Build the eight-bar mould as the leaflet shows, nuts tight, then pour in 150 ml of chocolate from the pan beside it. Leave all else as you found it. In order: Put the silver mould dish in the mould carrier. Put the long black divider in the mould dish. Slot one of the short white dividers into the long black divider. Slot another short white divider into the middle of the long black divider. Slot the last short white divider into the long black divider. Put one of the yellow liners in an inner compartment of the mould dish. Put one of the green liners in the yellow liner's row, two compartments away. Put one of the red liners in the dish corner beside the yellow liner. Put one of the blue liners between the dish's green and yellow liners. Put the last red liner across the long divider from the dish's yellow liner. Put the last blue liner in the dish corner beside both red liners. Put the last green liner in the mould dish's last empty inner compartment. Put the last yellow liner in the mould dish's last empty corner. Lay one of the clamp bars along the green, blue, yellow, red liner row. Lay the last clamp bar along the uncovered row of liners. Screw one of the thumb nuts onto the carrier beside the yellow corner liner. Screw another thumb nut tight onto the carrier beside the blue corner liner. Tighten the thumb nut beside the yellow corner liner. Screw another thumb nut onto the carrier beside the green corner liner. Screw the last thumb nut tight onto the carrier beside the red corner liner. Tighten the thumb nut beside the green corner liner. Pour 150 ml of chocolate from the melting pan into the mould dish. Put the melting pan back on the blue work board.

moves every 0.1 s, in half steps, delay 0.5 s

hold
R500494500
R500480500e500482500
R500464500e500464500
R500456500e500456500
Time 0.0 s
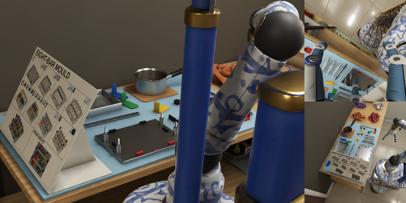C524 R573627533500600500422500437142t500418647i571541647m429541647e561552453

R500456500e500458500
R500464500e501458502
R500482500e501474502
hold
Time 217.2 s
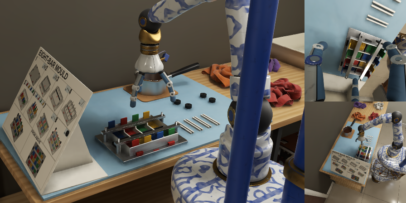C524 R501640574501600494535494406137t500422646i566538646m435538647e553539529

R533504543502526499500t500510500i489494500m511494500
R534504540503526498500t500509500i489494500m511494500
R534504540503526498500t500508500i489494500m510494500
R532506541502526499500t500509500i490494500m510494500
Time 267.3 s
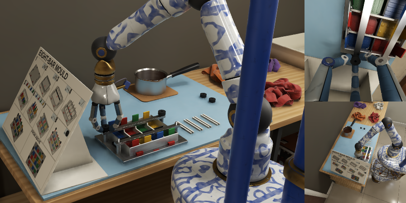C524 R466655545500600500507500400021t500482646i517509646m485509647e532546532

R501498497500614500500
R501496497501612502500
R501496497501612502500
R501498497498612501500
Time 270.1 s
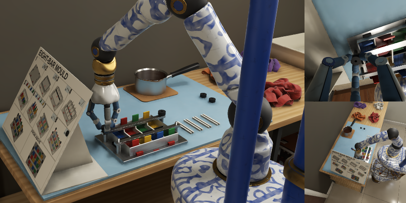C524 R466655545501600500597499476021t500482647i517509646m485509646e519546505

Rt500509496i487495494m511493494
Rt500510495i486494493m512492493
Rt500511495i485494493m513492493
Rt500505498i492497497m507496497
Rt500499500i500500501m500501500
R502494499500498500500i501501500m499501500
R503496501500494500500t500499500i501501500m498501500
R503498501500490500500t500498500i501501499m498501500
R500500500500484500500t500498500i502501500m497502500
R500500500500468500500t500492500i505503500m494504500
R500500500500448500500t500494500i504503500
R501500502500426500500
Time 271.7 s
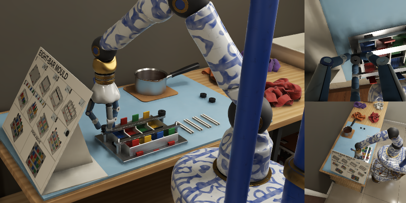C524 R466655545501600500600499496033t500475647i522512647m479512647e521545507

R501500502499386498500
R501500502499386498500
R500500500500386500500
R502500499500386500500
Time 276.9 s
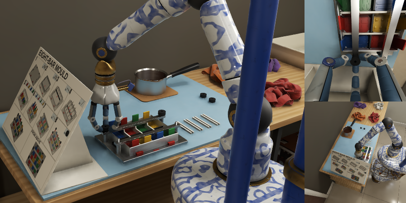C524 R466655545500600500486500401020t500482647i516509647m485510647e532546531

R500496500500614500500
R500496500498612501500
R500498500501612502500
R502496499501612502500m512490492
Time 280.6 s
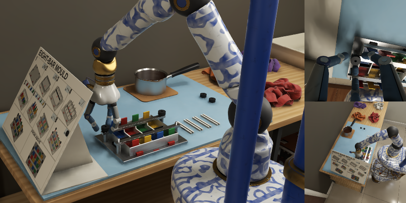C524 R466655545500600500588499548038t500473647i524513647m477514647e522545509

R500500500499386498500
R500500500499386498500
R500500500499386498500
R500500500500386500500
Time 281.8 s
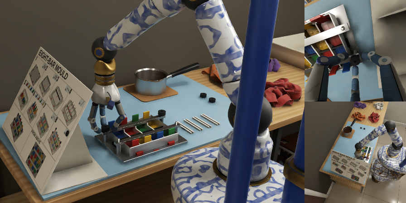C524 R466655545500600500400500502038t500473647i524514647m477514647e528544523

R500500500499386498500
R500500500499386498500
R500500500500386500500
R502500499500386500500e510506517
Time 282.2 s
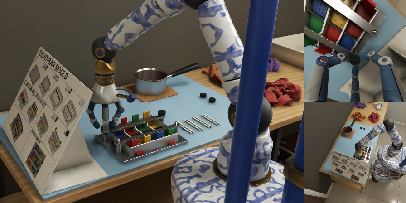C524 R466655545500600500434500424038t500473647i524514647m477514647e531545528

R502498499500388500500
R500498500500406500500
R501500502500430500500
R500500500500462500500
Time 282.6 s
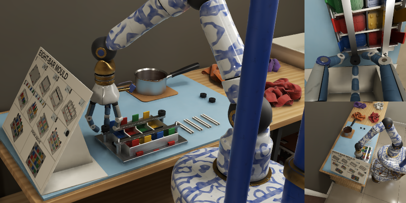C524 R466655545500600500516500401038t500473647i523514647m477514647e533547534

R500500500500488500500
hold
hold
Rt500503500i497498500m502498500
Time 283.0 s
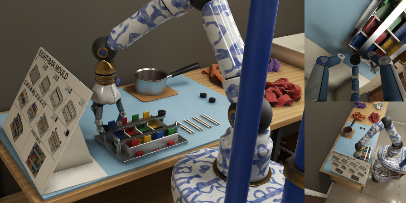C524 R466655545500600500576500435038t500473647i524514647m477514647e535548538

R500500500500502500500t500505500i495497500m504497500
Rt500505500i495497500
R500500500500502500500t500505500i495497500m504498500
Rt500505500i495497500m504498500
R500498500500502500500t500505500i495497500m504498500
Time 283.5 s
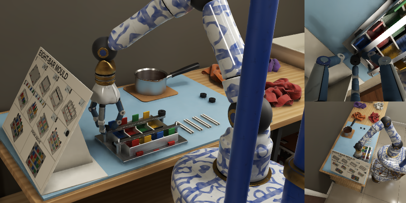C524 R466655545500600500580500440038t500473647i523513647m477514647e535548538

R500498500500504500500t500501500i497498499m504497500
R502500499500506500500t500499500i499500499m502499500
R502500499500518500500t500509496i488493494m510494495
R500500500500534500500t500518491i478488487m519489488
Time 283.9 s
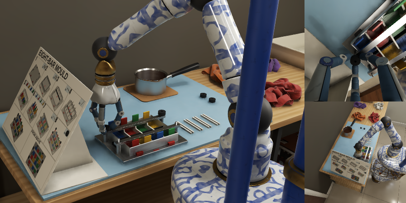C524 R466655545500600500579500439025t500480647i517510647m481511647e535548538

R500500500500556500500t500518491m519489488
R500498500500574500500t500516492m518490489
R499498498500594500500t500517492i478489487m518488489
R499498498501608502500t500519491i476488485m521487487
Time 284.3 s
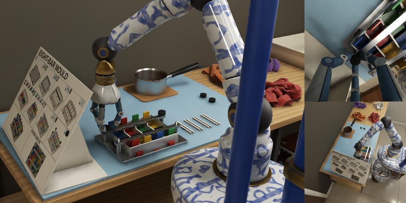C524 R466655545500600500574500433023t500480647i517509647m484509647e535548537

R500498500501612502500t500521490i473488483m522485485
R500498500500614500500t500521489i472487482m523484484
R499496498500616500500m523483483
R499496498501616502500
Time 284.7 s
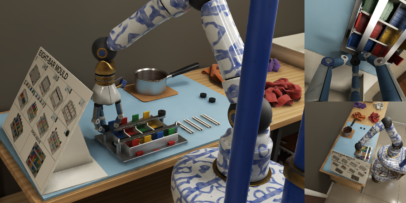C524 R466655545501600500528500404020t500482646i516507647m485510646e533547534

R500496500501614502500
R500496500501614502500
R500496500501614502500
R500496500501614502500i472489482m523483483
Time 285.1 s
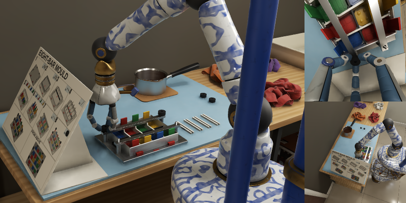C524 R466655545501600500445500417019t500482646i516507646m485510646e530545528

R500496500500614500500
R500496500500614500500
R500496500501616502500
R500496500501616502500
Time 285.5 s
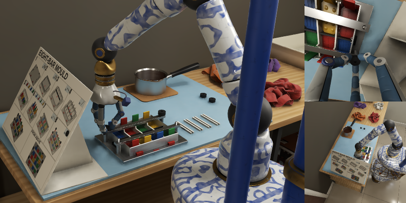C524 R466655545500600500401501489019t500482646i515507646m485510646e528545523

R500496500501614502500
R502496499501614502500
R502496499501614502500
R502496499500616500500
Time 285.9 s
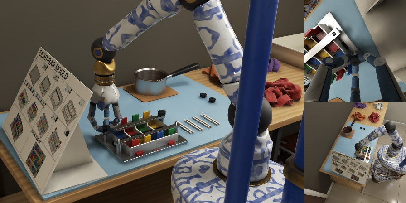C524 R466656545501600500428501569019t500482646i515508646m484510646e526544519

R502496499500616500500
R502496499500614500500
R502496499501614502500i472489482m523482483
R503496498500610500500
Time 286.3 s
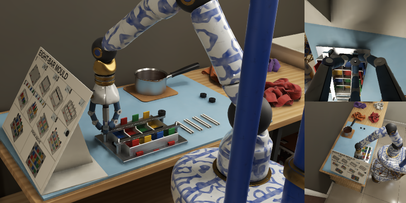C524 R466656545500600500506500600019t500483646i515508646m484510646e524544514

R503496496500592500500
R501496497502570499500
R503496496500540500500
hold
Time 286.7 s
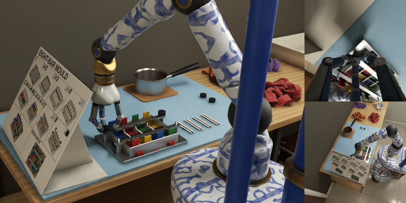C524 R466656546500600500581500559019t500483646i515508646m484510646e522545510

Ri470491482m522480483
hold
R501496497499504498500t500522487i468490479m524479480
R501496497500532500500t500524486i466489478m526478479
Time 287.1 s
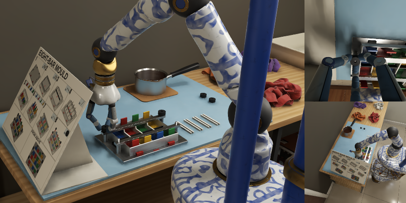C524 R466656546500600500600500510019t500483646i516507647m485510646e520545507

R501496497500560500500i466489477m526478478
R503496496500572500500
R501496497500570500500
R501496497500546500500
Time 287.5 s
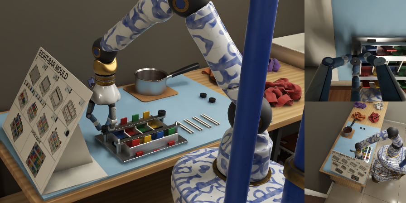C524 R466656546500600500600500507019t500483646i516507647m485510646e520546507

Ri465491477m525476478
hold
Ri463493476m523474478
Rt500518490i471491482m521482484
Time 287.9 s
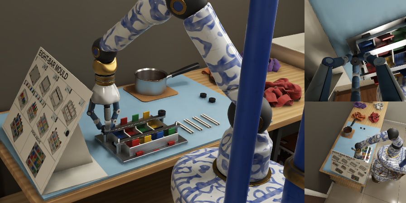C524 R466656546500600500592500460019t500483646i516506647m486511646e519546504

Rt500506497i490498496m507493496
R501494497500498500500t500499500i501500500m499500500
R501494497500496500500t500499500i501501500m499500500
R501496497500492500500t500499500i500501500m498500500
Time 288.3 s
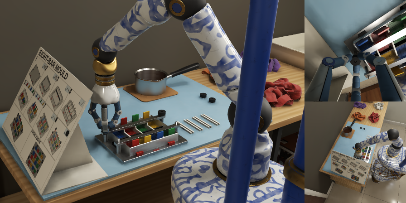C524 R466656546500600500588500453019t500483646i517505646m486511646e518546503

R502498499499486498500t500499499i500502499m498501499
R502498499499478498500t500495500i504505499m495502500
R500500500500458500500t500492500i506507499m493502501
R500500500500438500500t500492500i505507500m493501501
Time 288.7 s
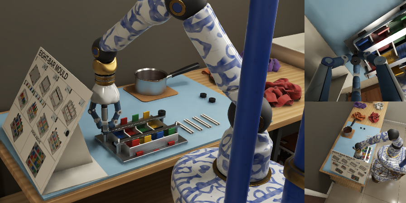C524 R466655545500600500589500455023t500481646i520505647m486512646e519546503

R500500500500416500500t500497500i502504500
R500498500500400500500i499502500
R501498502500394500500i499500500
R501500502499394498500
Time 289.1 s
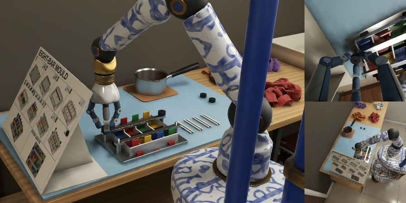C524 R466655545501600500596500473032t500476646i522510646m481514646e519546505

R500500500499394498500
R500498500500392500500
R502498499500392500500
R500500500499396498500
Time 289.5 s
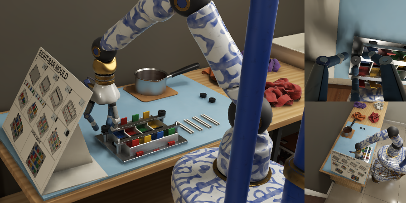C524 R466655545500600500590500543039t500473646i524514647m477514647e522545509

R501500502499412498500
R501500502500432500500
R500500500500462500500
hold
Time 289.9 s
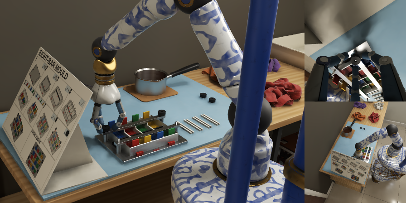C524 R466655545500600501530499595038t500473646i524513647m477514647e524544513

hold
R500498500500500500500
Rt500502500i498499500m502498500
Rt500504500i496498500m504497500
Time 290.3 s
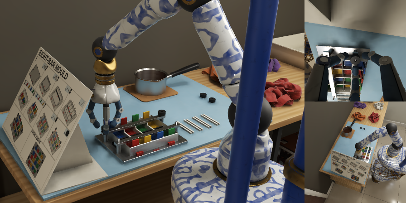C524 R466655545500600501480500598038t500473646i524513647m477514647e525544516

Rt500504500i496498500m504497500
R503500501500502500500t500504500i496498500m505497500
Rt500504500i496498500m505497500
R500500500500502500500t500504500i496498500m505497500
Rt500504500i496498500m502499500
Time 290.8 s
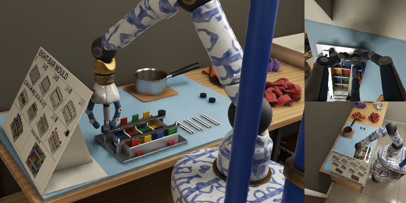C524 R466655545501600500479500598035t500475646i522513647m478513647e525544516

R500500500500504500500t500504500i499500500m500500499
R500500500498508501500t500500501i499499499m502499499
R500500500498518501500t500507497i489494495m513493494
R500500500500532500500t500514492i479488488m523487487
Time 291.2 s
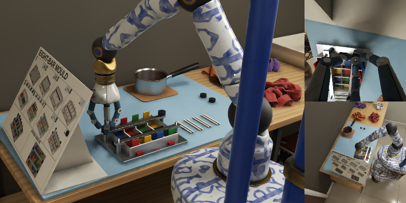C524 R466655545501600500480500598025t500480646i518510647m483510647e525544516

R499500498500554500500t500521488i473485482m528483481
R499498498500574500500i473487483m526483482
R497498499501580502500m524482483
R496498500501574502500i470492483m521481484
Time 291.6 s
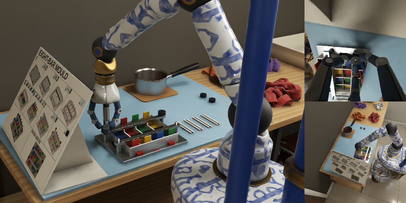C524 R466655545500600500488500599023t500481647i517509647m483510647e525544515

R496498500500546500500i469494483m518478484
R498498501500518500500t500516491i472498486m515477486
Rt500513493i475502489m511476488
Rt500515492i473501487m514474486
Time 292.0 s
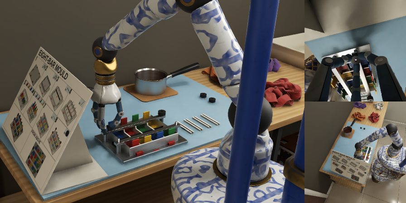C524 R467655545501600500536500593020t500483646i520504646m489512646e524544513

Rt501517491i470500485m516472484
Rt501519490i469500484m517471482
R502498499500526500500t501521488i466499480m521469478
R502498499500574500500t501522487i465499480m521468477
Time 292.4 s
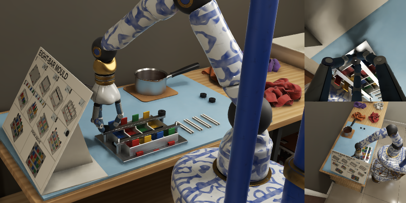C524 R466655545500600500554500584019t500483645i518503645m489514646e523545512

R502498499500580500500t501522487i464500479m521467476
R502498499500542500500t501522487i464501480
Rt501522487i464502480m520466477
Rt501522487i464503480m519465476
Rt501522487i464504480m519464476
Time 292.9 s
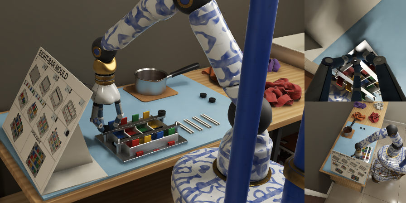C524 R466655545501600500573500568018t500483645i517502645m489514646e522545511

Rt501512494i480499491m514481489
R502496499t500501500i500499500m501500500
Rt500499500i501500500m499500500
R502496499t500499500i500502500m498500500
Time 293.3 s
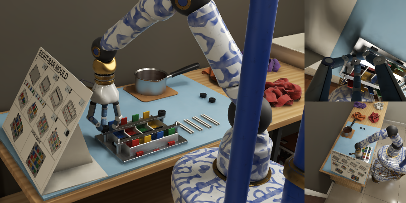C524 R466655546501600500584500554018t500484645i517502645m489514646e522545510

Rt500498499i500503499m497500499
Rt500498499i500503499m497500499
Rt500490500i506508500m490502500
R500498500t500488501i511512500m487502501
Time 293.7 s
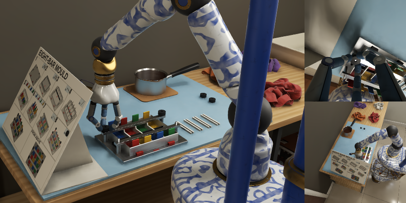C524 R466655545501600500584500554022t500482646i520501646m489516646e522545510

R501486502i509514501m488501501
R503464501i504508501
R507454505500488500500i500503501
R514462508500464500500
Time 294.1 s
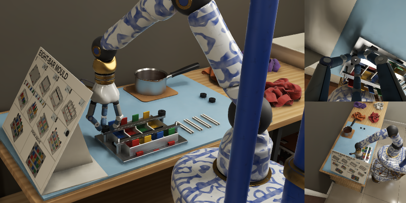C524 R466655545501600500584500554028t500478645i521504645m485516646e522545510

R519474514500438500500
R524480519500418500500i499500500
R530482520499408498500
R531486522501406497500
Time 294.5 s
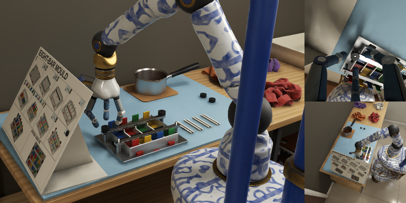C524 R467648546500600500582500557048t500468646i529516646m473517647e526543509

R532490524501404497500
R532492524499404498500
R533494523499404498500
R534494524500404500500
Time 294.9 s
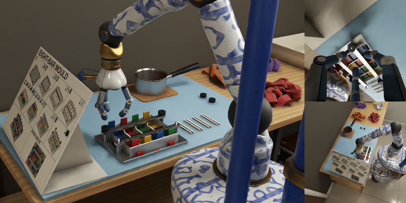C524 R472643549500600500538500592048t500468646i528516647m473517647e532540511

R534496524500404500500
R532498524499404498500
R532500524501402497500
R533500523501404497500
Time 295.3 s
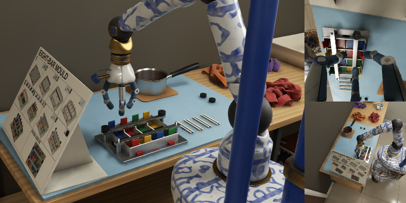C524 R479641554501600500467500594048t500468646i528516647m473517647e537538514

R533500523499406498500
R532500524499404498500
R532502524499404498500
R533502523499404498500
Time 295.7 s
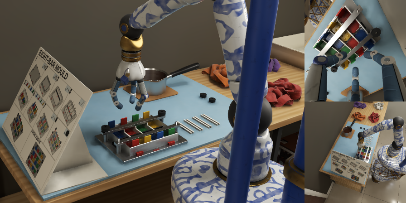C524 R486641560500600500412500548048t500468646i528516647m473517647e542537516

R534502524502404499500
R533504525502404499500
R532506524499404498500
R533506523499404498500
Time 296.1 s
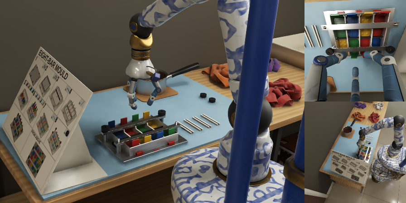C524 R494641565500600500403500477048t500468646i528516647m473517647e545537518

R533506523500404500500
R531508522502404499500
R528512521501410497500
R526514518499420498500
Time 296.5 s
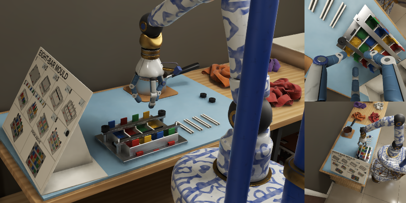C524 R501642570500600500443500418048t500468646i528516647m473517647e548537519

R519516514500440500500
R514522508500468500500e493504508
R506520503
hold
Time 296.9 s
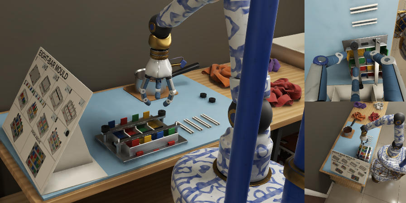C524 R508644575501600500510500401048t500468646i528516647m473517647e551537522

hold
hold
R500500500
hold
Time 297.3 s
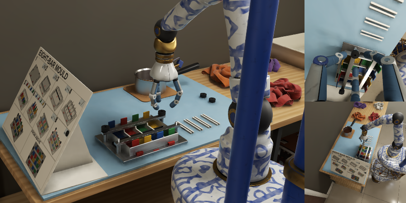C524 R511649577500600499538499408048t500468646i528516647m473517647e550538524

hold
R500516500t500502500i498498500m502498500
R498530501t500504500i496497500m504497500
R498528501i496497500m504497500
R500520500t500504501i495498500m504497500
R502510499t500504501i495498500m504497500
